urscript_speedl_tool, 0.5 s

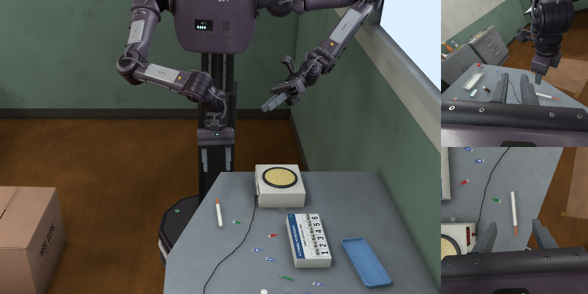R 2 892 1342, 5 93 -37, -100 2 -9, 60. L 158 720 1420, -68 26 -69, -51 50 69, 20. Base. Camera 1056, 1 52 85, 100 -2 0

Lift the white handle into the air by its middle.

speedl(in_tool([-0.033, 0.002, 0.081, 0.00, 0.00, 0.00]), a=5) # right
rq_move(116) # right
speedl(in_tool([-0.072, 0.045, 0.021, 0.00, 0.00, 0.00]), a=5) # left
rq_move(209) # left
set_base([0.000, 0.000, 0.000])
